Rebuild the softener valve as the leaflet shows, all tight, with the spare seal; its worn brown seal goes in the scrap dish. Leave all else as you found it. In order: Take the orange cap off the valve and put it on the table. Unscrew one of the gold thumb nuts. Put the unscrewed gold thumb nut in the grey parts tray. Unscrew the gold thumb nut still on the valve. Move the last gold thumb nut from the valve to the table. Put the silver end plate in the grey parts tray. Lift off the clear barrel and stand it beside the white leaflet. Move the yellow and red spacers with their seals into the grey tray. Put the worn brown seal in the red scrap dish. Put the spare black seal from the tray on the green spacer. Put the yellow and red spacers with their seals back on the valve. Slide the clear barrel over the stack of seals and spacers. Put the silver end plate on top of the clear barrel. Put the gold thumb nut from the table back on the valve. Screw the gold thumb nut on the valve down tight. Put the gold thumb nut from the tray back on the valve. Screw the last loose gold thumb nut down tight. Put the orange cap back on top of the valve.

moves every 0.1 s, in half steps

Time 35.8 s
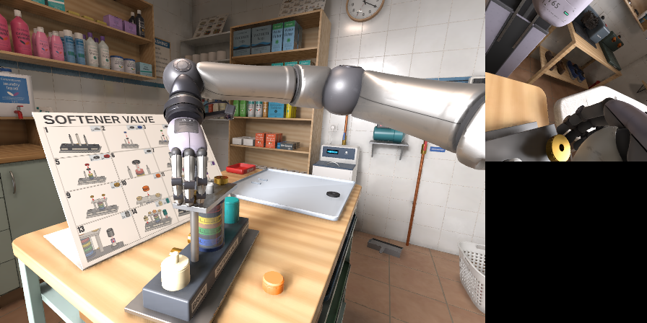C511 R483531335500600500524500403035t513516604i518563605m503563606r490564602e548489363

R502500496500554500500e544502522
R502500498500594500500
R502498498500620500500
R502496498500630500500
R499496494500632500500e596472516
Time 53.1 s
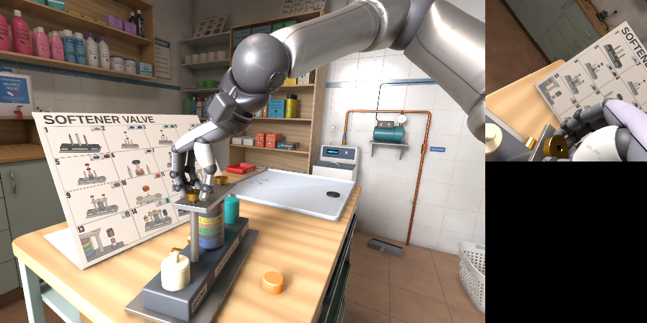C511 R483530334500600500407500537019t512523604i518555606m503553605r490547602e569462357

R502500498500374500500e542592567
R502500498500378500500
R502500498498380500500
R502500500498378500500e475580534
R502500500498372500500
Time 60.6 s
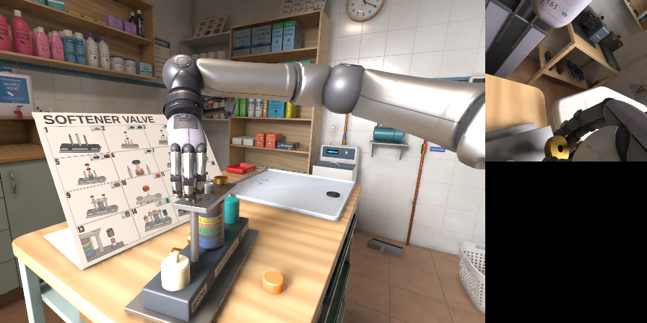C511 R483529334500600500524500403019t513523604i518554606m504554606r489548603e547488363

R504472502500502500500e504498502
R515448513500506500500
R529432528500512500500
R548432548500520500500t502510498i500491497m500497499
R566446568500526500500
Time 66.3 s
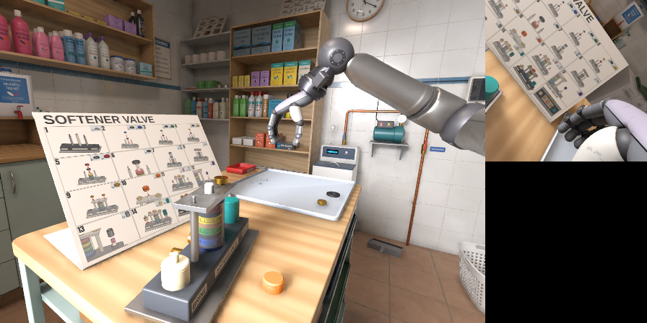C511 R524515386501600500421501561040t513513604i518566605m504566605r489566602e609502367

R404490416500592504500e376428531
R404496416500592502500e353426523
R404500416500592502500e340418506
R406502416500590502500e338410484
R413508419500586500500e346404461
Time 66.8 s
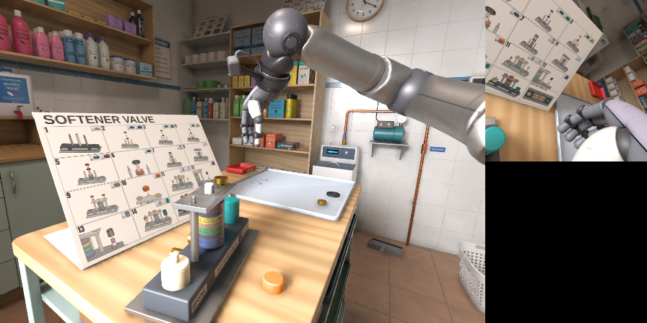C511 R504514370500600499474501597040t513513604i518566605m503566605r489566602e580486370

R426520432502576500500e369414449
R441536445502562500500e397434449
R461542463502542502500e432456460
R478540478500524502500e461470471
R491524489
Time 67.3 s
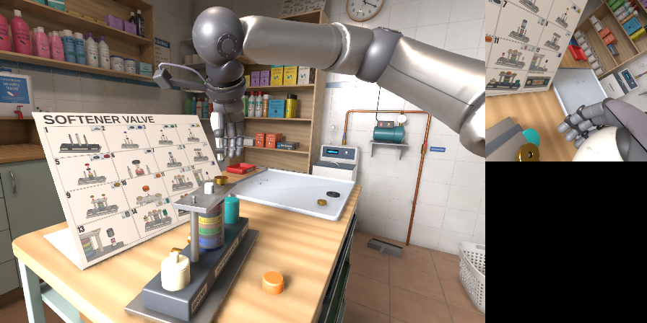C511 R492520359500600500515500599040t513513604i518566605m503566605r489566602e560473361

R497512494
hold
R500500498
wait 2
R500508498
R500520498e498496496
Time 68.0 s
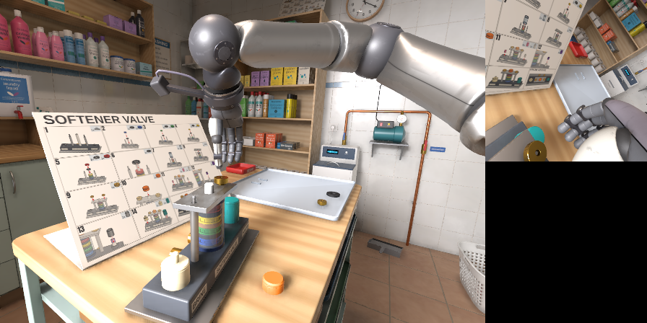C511 R492522359500600500516500599040t513513604i518566605m503566605r489566602e559472361

R500534498e495492494
R498540498
R500538498
R500532498
hold
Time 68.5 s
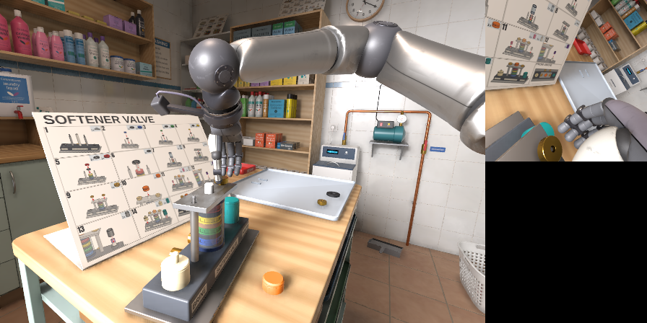C511 R491530359500600500516500599040t513513604i518566605m503566605r489566602e558472360

R500508498
hold
Rt500504500i500495500m500496500r500495500
Rt500505500m500495500
Ri500495500m500495500r500495500
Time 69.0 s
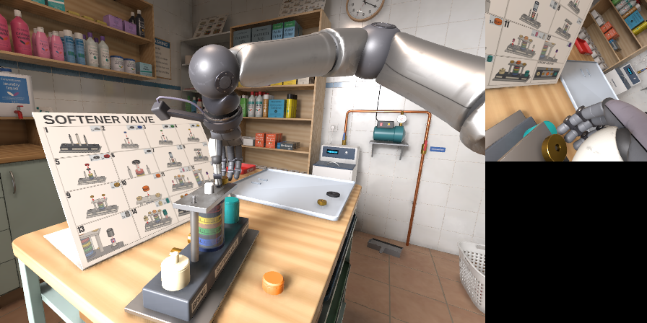C511 R491531359500600500516500599037t513514604i518563606m504564605r489564602e558472360

Rt500504500i500494500m500495500r500494500
Rt500504500i500494500m500495500r500494500
Rt500504500i500494500m500495500r500494500
Rt500504500i500494500m500495500r500494500
Rt500502500i500494500m500495500r500494500
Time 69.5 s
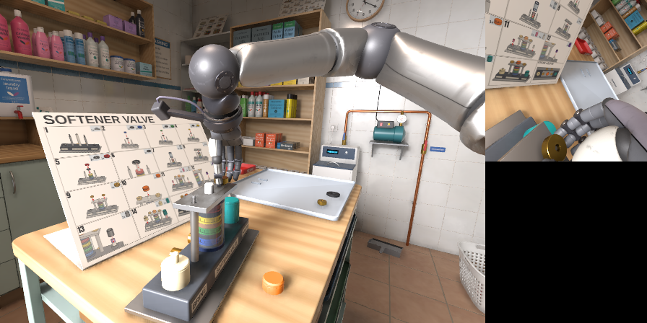C511 R491531359500600500516500599023t513520605i518555606m504555605r489555602e558472360

Rt500499500i500499500m500495500r500494500
Ri500500499m500495500r500494500
Rm500495500r500494500
Rt500506499i500494499m500499499r500497500
Rt501515497i499489498m500497498
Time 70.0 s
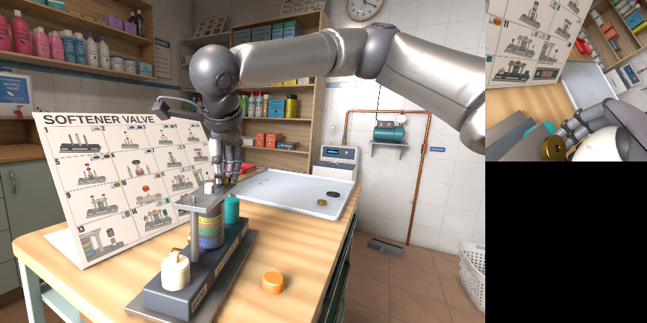C511 R492531359500600500516500599021t513519605i518554606m503551606r489546603e558472360

Rt502522494i499485496m500495497
Rt502519494i499487495
Rt502517495
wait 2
R500498498500458500500
R500498498500416500500e567514528
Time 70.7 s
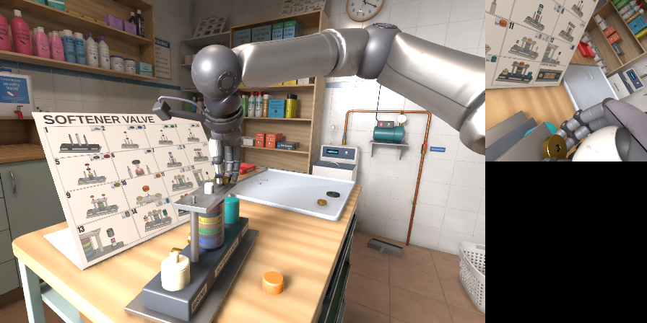C511 R491531359500600500506500600018t512522604i517553605m503550605r489546603e558472361

R500498500500380500500
R500498500500368500500
R500500498500366500500t501520494i500485495e610556539
R500500498500364502500t501522493i500484495m501495498
R500500498500364502500t501524491i499482493
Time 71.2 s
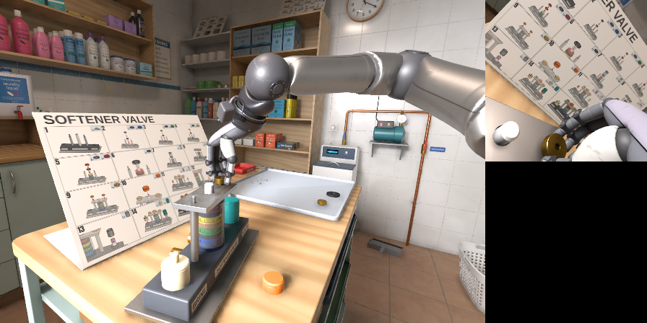C511 R491531360501600499423501564017t514522604i519554606m504550605r489546603e579480368

R498498498500364502500i498482493m500494497
R498500498500366502500i498481493m500493497
R498500498500370502500t500522492
R498500500500370502500e489532509
R498500498498368500500
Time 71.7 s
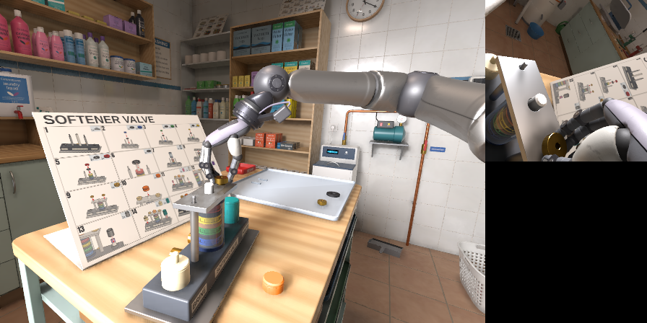C511 R491531359501600501403501476017t514523604i518555606m503550605r489546603e587489371

R498500498498364500500
R498500498498364500500
R500500496498362500500
R500500496498364500500e389506490
R500500496498362498500
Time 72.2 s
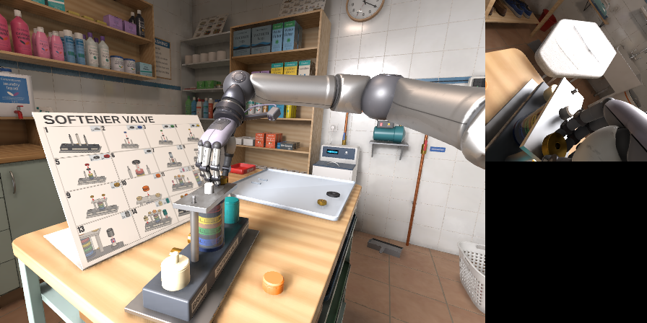C511 R490531359500600501465501406017t514523604i518555606m503551605r489546603e571491371

R500500496498368498500t499518494i499483494m500495498
R500500496498402498500t500507498i500493498m500498499
R500500498t500499500i500501500m500501500r500501500
R500500500500478498500t500498500i500502500m500502500r500502500
Rt500497500i500503500m500503500r500504500
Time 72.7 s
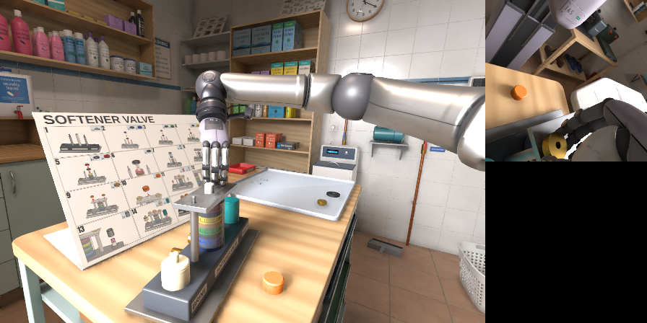C511 R490531359500600500517500401021t514522604i517558606m503553605r489547603e555491367

R502500498t500496500i500503500m500504500r500505500
Rt499493500i500507499m501511500r500516500
Ri500507499m501511500
Rt499497501m500507500r500510499
Ri500501500m500502500r500504499
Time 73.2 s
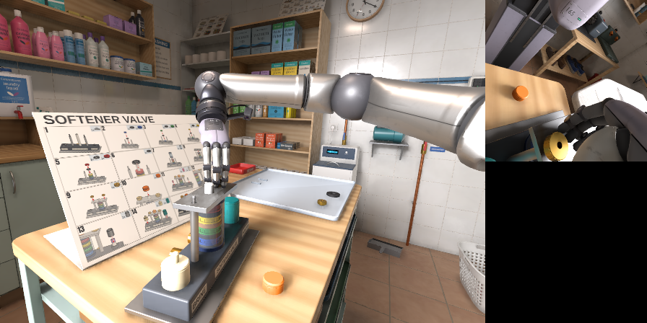C511 R490531359500600500517500402037t513515605i517566605m503564605r489563602e555491367

R500498496500506500500t499500500i500498500m500499500
R500498498500542500500
R502498498500584500500e574502524
R504498498500620500500
R504498498500634502500
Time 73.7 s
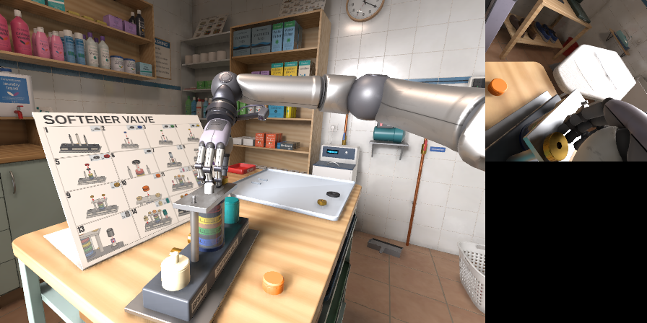C511 R490531359501600501471501404035t513515604i517563605m504563605r489564602e564491370

R502498496500640502500e618502516
R500498496500640502500
R500498496498636502500
R500498496498632502500
R500498496498626502500e548486494
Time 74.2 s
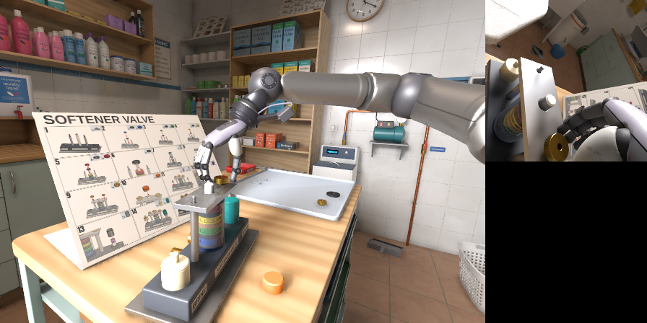C511 R491531359501600501405501470035t513515604i517563605m504563605r489564602e585489371

R497498494498622502500
R498498496500622502500
R498498498500626502500
R498498500500632502500e448448484
R498498500500636502500
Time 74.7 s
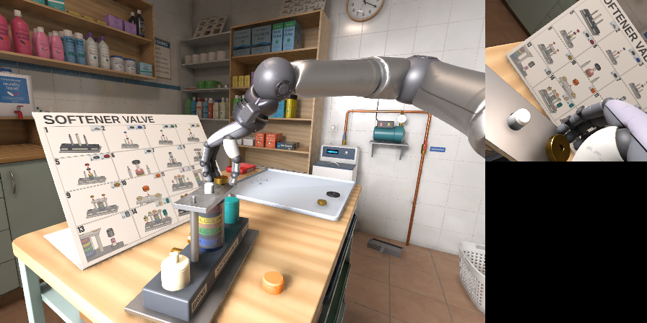C511 R491531359501600499417501556035t513515604i517563605m504563605r489564602e584482369

R498498500502640502500
R498498500502642502500t500503500i500497500m500497500r500497500e390444461
R498498500502642502500t500505500i500495500m500495500r500495500
R500498498502636500500i500495500m500495500
R500496498502600500500t500504500i500495500m500495500r500496500e419484467
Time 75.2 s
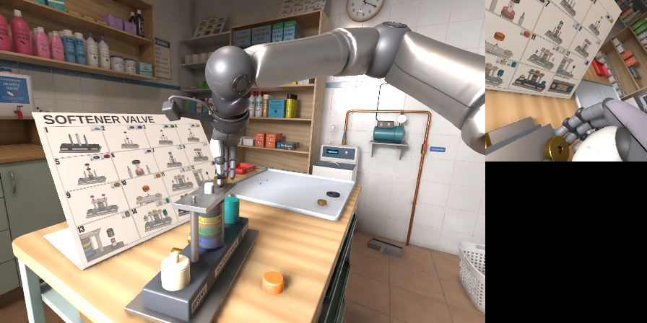C511 R491531359500600499501501600027t512519604i517558605m504558605r489559602e563471362

R500498496502558500500t500504500i500495500m500495500r500496500
Rt500499500i500495500m500495500r500496500
Ri500495500m500495500r500496500
R502498498t501504499i500498499m500499499r500493500
Rt501515497i500493498m500497498
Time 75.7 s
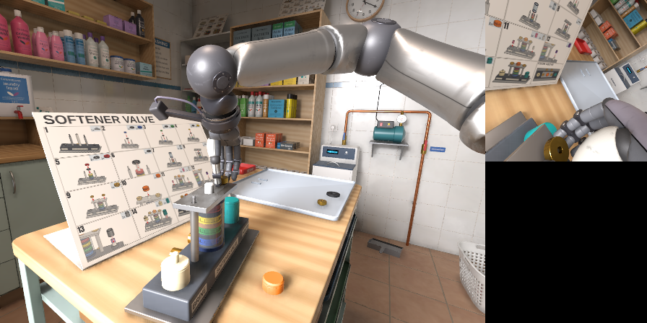C511 R491531359500600500517500599022t513520604i518554605m504554605r489552602e557471359

R500498496500480500500t502523493i500489496m500495497
R500498496500440500500t501520494
R502498498500400500500t501517495m500493498r500499500e579518533
R502498498500376500500t501515496
R502498498500366500500t500514496i499490497m500494498
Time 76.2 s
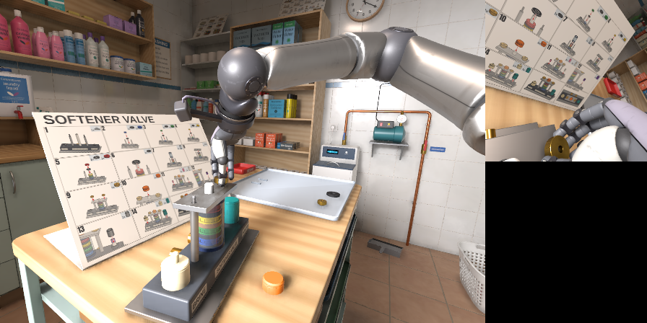C511 R491531359500600500464500593019t514522604i518554605m503553605r489549602e567473363

R502498498500364500500e612560540
R502498498500364500500i499491497m501495498
R504498498500364502500t499514496
R504498498500366502500
R502498498500368502500
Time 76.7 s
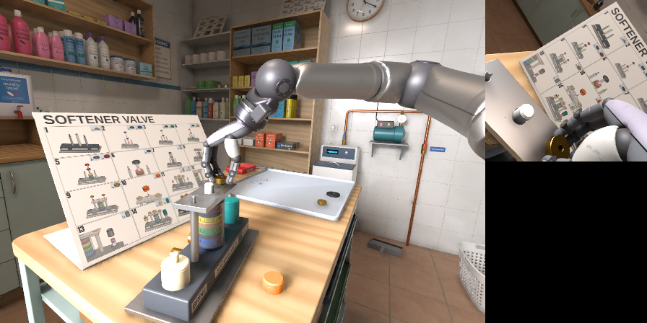C511 R491531358501600500403501524019t514523604i518554605m504554605r489549602e586484370

R502498500500368502500t499512497
R502498500500368502500e483534512
R502498500498366502500
R502498500498364502500
R500498500498364500500
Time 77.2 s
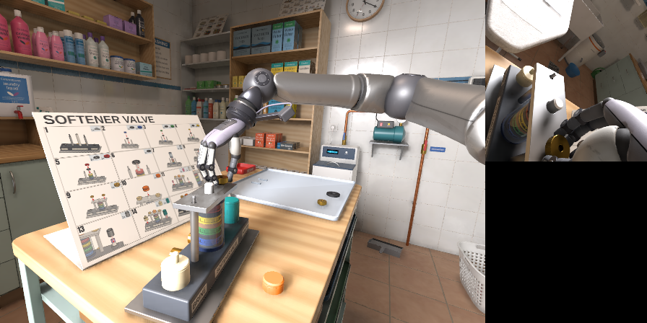C511 R491531359501600501424501435019t513523604i518555605m504555605r489549602e582490371

R500498500498362500500
R500498500498364500500
R500498500498362500500t498512497e382508478
R500498500498380500500t499507499i499494499m500496499
R500498500498418498500t500501500i500499500m500499500
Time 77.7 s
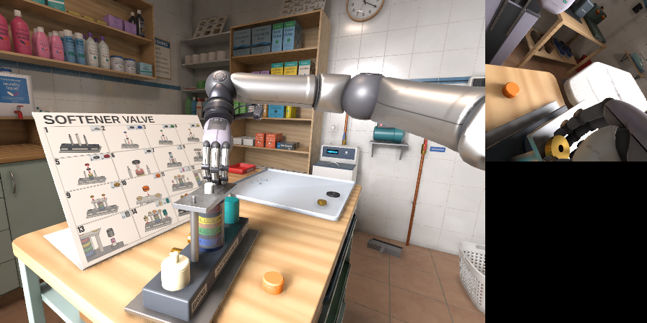C511 R491531359499600501506501400020t513523605i518555606m504555606r489549602e561491369

Rt501499500i500501500m500501500r500501500
R500498498t500498500i500502500m500503500r500503500
Rt500497500i500503500m500504500r500505500
Rt499494500i500506500m500507500r500509500
Rr500511500
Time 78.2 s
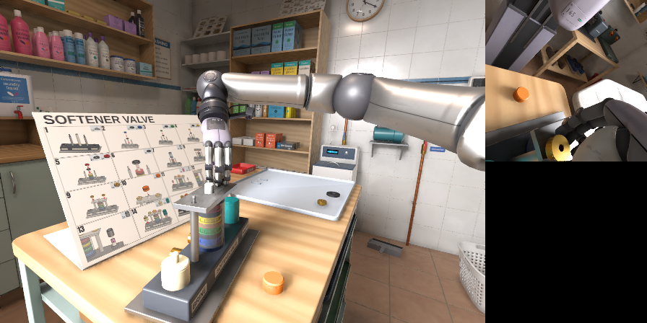C511 R491531359500600500517500401030t513518605i518560606m503561606r489556602e556491367

Rr500510500
hold
hold
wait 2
R500498498500516500500
R500498498500558500500
